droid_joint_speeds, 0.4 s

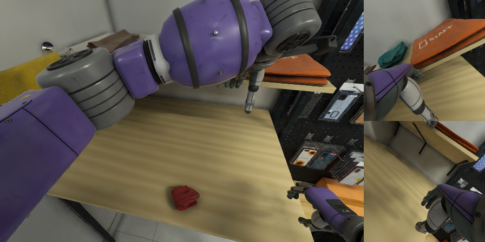R joints -8 13 31 137 37 -62 -11, 343 -329 882, 26 0 -97, 97 0 26, 44, tips 15 17 124, 24 76 125, 7 76 125, -10 40 66. L joints 115 -7 -74 77 49 -97 76, 536 -163 1132, 5 -2 -100, -100 -1 -5, 96, tips 15 12 123, 21 -106 124, 4 -107 125, -12 -107 122. Torso joints 460. Base. Head 0 40. Camera 158 0 1357, 77 0 -64, 0 -100 0

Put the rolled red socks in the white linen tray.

[-0.01, -0.01, -0.01, -0.02, 0.00, 0.01, -0.01, 0.53, 0.000, 0.000, 0.000, 0.000, 0.000, 0.000, 0.000, 0.000, 0.000, 0.000, 0.000, 0.000, -0.86, 0.23, 0.50, 0.56, -0.12, 0.13, -1.07, 0.00, 0.000, 0.000, 0.000, 0.000, 0.000, 0.000, 0.000, 0.000, 0.000, 0.000, 0.000, 0.000, 0.005, 0.000, 0.000, 0.000, 0.00, 0.00]
